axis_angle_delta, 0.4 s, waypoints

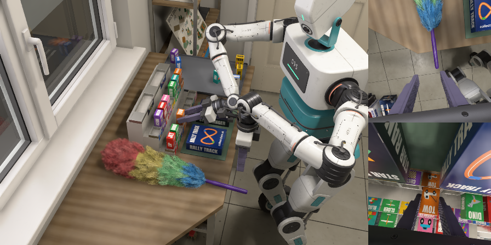R 521 -194 66, 78 -39 -48, 44 90 0, 39. L 397 222 197, 0 0 -100, -45 -89 0, 50. Base. Camera 784 1121 1255, -15 -72 -67, -98 21 -1

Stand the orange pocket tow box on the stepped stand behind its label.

right position: -0.1 0.0 -0.1; rotation: 0.70 -0.53 0.49 0.1; gripper: 5.0
left position: 0.0 0.0 0.0
base: 0.0 0.0 0.0
